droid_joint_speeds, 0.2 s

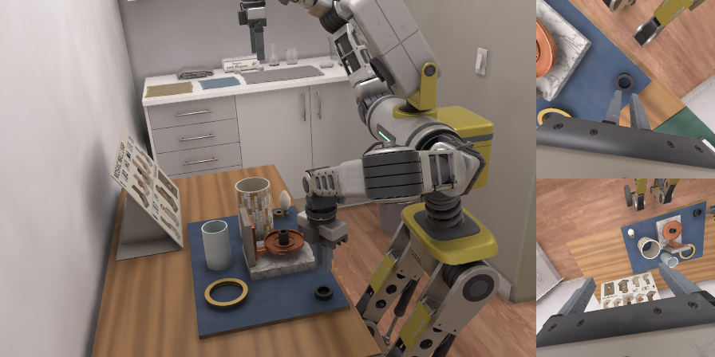R joints 167 31 -145 67 -36 115 -164, 369 -305 1318, 0 0 -100, 0 100 0, 110. L joints 117 42 -125 132 -85 65 -66, 314 151 904, 0 0 -100, -52 85 0, 16. Torso joints 384. Base. Camera 531 1052 1551, -11 -90 -42, -99 15 -8

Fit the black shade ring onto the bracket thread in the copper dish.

[0.00, 0.00, 0.00, 0.00, 0.00, 0.00, 0.00, 0.00, -0.12, -0.03, -0.06, -0.02, -0.16, -0.07, 0.07, 0.49, 0.000, 0.000, 0.000, 0.00]
